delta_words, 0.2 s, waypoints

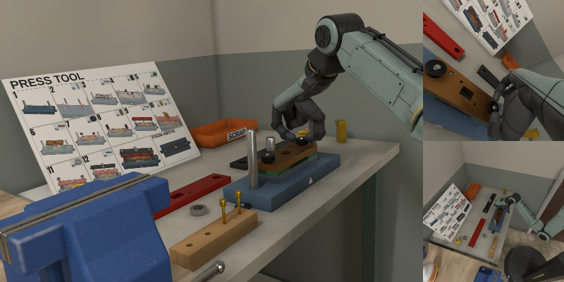R 184 233 863, 20 97 16, -65 0 76, 11, tips 15 35 130, 26 75 130, 8 54 75, -14 52 67. Base. Camera 306, -2 24 97, 100 8 0

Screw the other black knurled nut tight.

R right 3 down 1 cw 3 close 11t514517490i501483492m500499500r500500500 B500500500
